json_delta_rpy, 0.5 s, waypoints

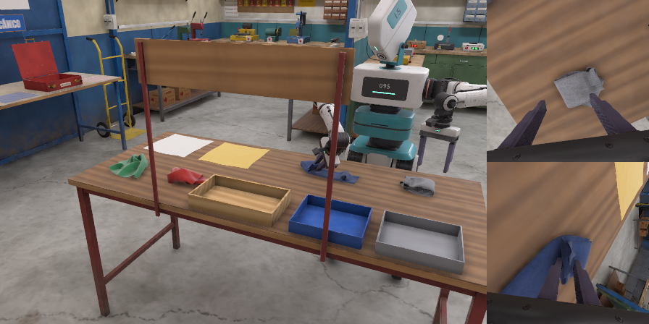R 469 -187 830, -51 -48 -72, -52 -49 70, 23. L 442 272 917, 0 0 -100, -27 -96 -1, 90. Base. Camera 2022 311 1523, -80 -46 -39, -50 87 0

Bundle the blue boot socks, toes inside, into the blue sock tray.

{"right": {"position": {"x": 5.5, "y": 3.7, "z": 7.1}, "rotation": {"roll": 2.1, "pitch": -1.7, "yaw": 0.0}, "grip": 0.20}, "left": {"position": {"x": 0.2, "y": -0.2, "z": -0.3}}, "base": {"forward": 0.1, "left": 0.0, "turn_left": 0.0}}
